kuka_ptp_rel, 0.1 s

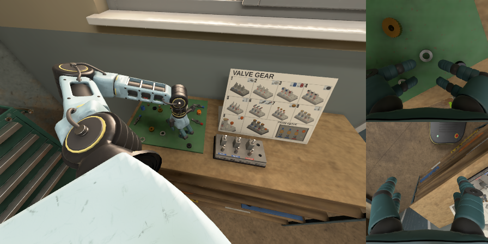R joints -5 135 23 118 -44 80 125, 376 -262 305, 0 0 -100, 0 100 0, 112, tips 19 -66 131, 19 66 131, -19 66 131, -19 -66 131. L joints 102 95 -123 129 -104 75 -52, 325 362 34, 0 0 -100, 3 -100 0, 34, tips 19 25 110, 19 -25 110, -19 -25 110, -19 25 109. Torso joints 689. Base. Head 51 50. Camera 100 60 565, 40 50 -77, 78 -63 0

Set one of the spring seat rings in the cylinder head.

L: PTP_REL {A1 0.04, A2 -0.09, A3 0.08, A4 -0.07, A5 0.30, A6 0.08, A7 0.39}
L: GRIP(34.5)
